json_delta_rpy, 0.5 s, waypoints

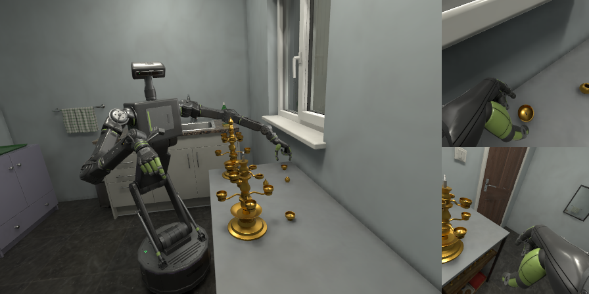R 553 -260 250, 43 16 -89, 86 -38 35, 41, tips 15 8 124, 15 85 125, 6 43 74, -10 40 66, -22 39 60. L 568 576 71, 20 -29 -94, -80 -59 1, 41, tips 15 -8 124, 15 -85 126, 6 -44 74, -10 -40 66, -21 -39 59. Base. Camera 1270 -606 572, -71 65 -28, 69 72 -8

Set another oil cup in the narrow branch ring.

{"right": {"position": {"x": 0.0, "y": 0.1, "z": -0.3}, "rotation": {"roll": 0.0, "pitch": 0.1, "yaw": 0.0}, "grip": 0.44, "thumb": {"thumb_x": 0.0, "thumb_y": 0.3, "thumb_z": 0.0}, "index": {"index_x": 0.0, "index_y": 0.2, "index_z": 0.0}, "middle": {"middle_x": -0.2, "middle_y": 0.2, "middle_z": -0.3}, "ring": {"ring_x": -0.1, "ring_y": -0.1, "ring_z": -0.6}, "little": {"little_x": 0.2, "little_y": 0.0, "little_z": 0.1}}, "left": {"position": {"x": 1.1, "y": 3.5, "z": -11.6}, "rotation": {"roll": 0.3, "pitch": -0.2, "yaw": 0.4}, "thumb": {"thumb_x": 0.0, "thumb_y": 0.3, "thumb_z": 0.0}, "index": {"index_x": 0.0, "index_y": -0.7, "index_z": 0.0}, "middle": {"middle_x": 0.0, "middle_y": 0.0, "middle_z": 0.1}, "little": {"little_x": 0.1, "little_y": -0.2, "little_z": 0.0}}}
